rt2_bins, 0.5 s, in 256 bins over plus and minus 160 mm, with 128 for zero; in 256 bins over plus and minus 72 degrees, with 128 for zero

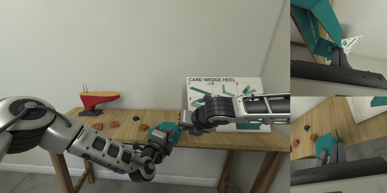R 523 -215 93, 70 6 -72, -18 -95 -25, 1. L 531 -155 76, 78 -62 0, -1 -1 100, 1. Base. Camera 133 -9 373, 94 -10 -32, -10 -99 0

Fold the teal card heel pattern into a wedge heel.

0 129 133 129 121 129 128 255 128 129 127 128 128 128 255 128 128 128
